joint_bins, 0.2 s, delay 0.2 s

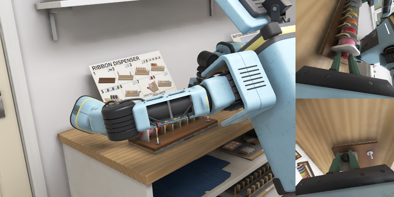R joints 129 5 -93 93 -90 73 163, 476 106 59, 10 24 -97, -95 -25 -17, 25. L joints 90 79 -64 81 143 -104 -50, 396 430 59, -33 -82 -47, -65 -17 74, 23. Torso joints 309. Base. Camera -693 900 523, 86 -42 -28, -46 -89 -8

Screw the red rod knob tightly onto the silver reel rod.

123 118 133 98 151 147 110 32 145 164 102 170 124 195 73 33 128 128 128 128
